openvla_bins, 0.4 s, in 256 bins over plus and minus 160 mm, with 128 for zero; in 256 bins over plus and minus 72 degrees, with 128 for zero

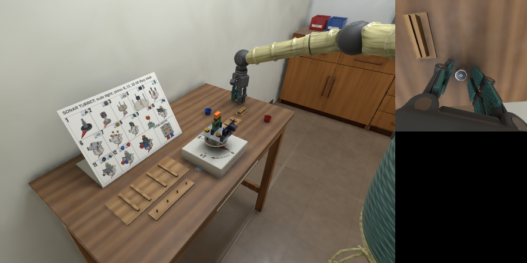R 230 -187 1301, 0 81 59, -50 -51 70, 42. Base. Camera 648, 0 -81 -59

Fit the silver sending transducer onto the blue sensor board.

128 128 129 128 128 128 9 128 128 128
